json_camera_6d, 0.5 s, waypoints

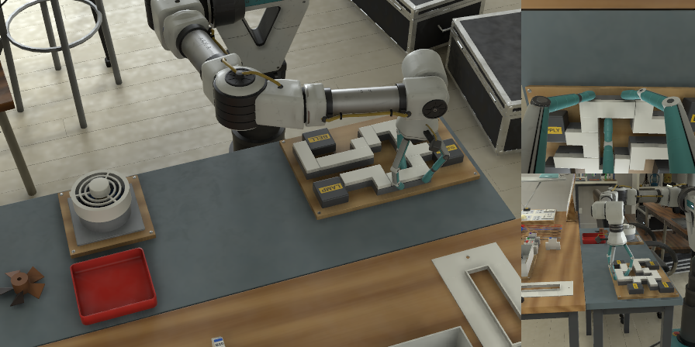R 325 6 1887, 3 68 73, -98 -13 17, 51, tips 0 -32 200, 28 16 199, -28 16 199. Camera 1372, -3 -72 -70
{"arm": {"position": [0.325, 0.006, 1.887], "rotation": [-0.208, 0.721, -0.661, -0.978, -0.130, 0.166], "gripper": 0.051, "thumb": [0.000, -0.032, 0.200], "index": [0.028, 0.016, 0.199], "middle": [-0.028, 0.016, 0.199]}}

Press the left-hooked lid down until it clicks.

{"arm": {"position": [0.331, -0.015, 1.879], "rotation": [-0.207, 0.710, -0.673, -0.938, 0.052, 0.343], "gripper": 0.031, "thumb": [0.000, -0.025, 0.200], "index": [0.018, 0.011, 0.199], "middle": [-0.019, 0.010, 0.199]}}
